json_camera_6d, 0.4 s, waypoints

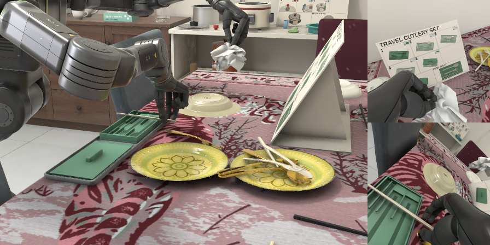R -44 -11 1332, 2 95 31, 44 -29 85, 17, tips 15 31 125, 24 63 126, 7 63 125, -10 40 66, -21 39 59. L 146 -235 1453, -13 99 -9, -94 -9 32, 0, tips 15 -41 125, 24 -50 126, 3 -46 125, -10 -43 56, -22 -42 51. Base. Camera 1197, -1 -95 -32
{"right": {"position": [-0.044, -0.011, 1.332], "rotation": [-0.899, -0.122, 0.421, 0.438, -0.286, 0.852], "gripper": 0.017, "thumb": [0.015, 0.031, 0.125], "index": [0.024, 0.063, 0.126], "middle": [0.007, 0.063, 0.125], "ring": [-0.010, 0.040, 0.066], "little": [-0.021, 0.039, 0.059]}, "left": {"position": [0.146, -0.235, 1.453], "rotation": [-0.303, -0.130, -0.944, -0.944, -0.093, 0.316], "gripper": 0.000, "thumb": [0.015, -0.041, 0.125], "index": [0.024, -0.050, 0.126], "middle": [0.003, -0.046, 0.125], "ring": [-0.010, -0.043, 0.056], "little": [-0.022, -0.042, 0.051]}, "base": [0.000, 0.000, 0.000]}

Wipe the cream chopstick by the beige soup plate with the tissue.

{"right": {"position": [-0.044, -0.011, 1.332], "rotation": [-0.899, -0.123, 0.421, 0.439, -0.286, 0.852], "gripper": 0.000, "thumb": [0.015, 0.039, 0.125], "index": [0.024, 0.053, 0.126], "middle": [0.007, 0.054, 0.125], "ring": [-0.010, 0.040, 0.066], "little": [-0.021, 0.039, 0.059]}, "left": {"position": [0.146, -0.235, 1.453], "rotation": [-0.303, -0.130, -0.944, -0.944, -0.093, 0.316], "gripper": 0.000, "thumb": [0.017, -0.060, 0.117], "index": [0.021, -0.041, 0.122], "middle": [0.005, -0.039, 0.121], "ring": [-0.010, -0.042, 0.056], "little": [-0.021, -0.042, 0.050]}, "base": [0.000, 0.000, 0.000]}
